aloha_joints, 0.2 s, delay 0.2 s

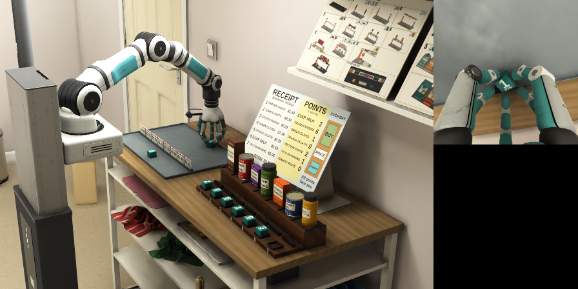R joints -21 65 62 0 54 -1, 701 249 41, 0 0 -100, 93 37 0, 45, tips 0 -31 146, 30 -9 146, 18 25 147, -17 24 147, -29 -9 147. Torso joints 779. Base. Camera -550 -1974 1003, 46 81 -36, 87 -50 0
[-0.367, 1.129, 1.074, 0.007, 0.935, -0.011, 0.28, 0.000, -0.031, 0.146, 0.030, -0.009, 0.146, 0.018, 0.025, 0.147, -0.017, 0.024, 0.147, -0.029, -0.009, 0.147, 0.779, 0.000, 0.000, 0.000]

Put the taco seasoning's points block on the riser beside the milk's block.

[-0.367, 1.152, 1.063, 0.007, 0.922, -0.011, 0.19, 0.000, -0.023, 0.146, 0.024, -0.008, 0.146, 0.013, 0.019, 0.147, -0.013, 0.017, 0.147, -0.020, -0.007, 0.147, 0.779, 0.000, 0.000, 0.000]
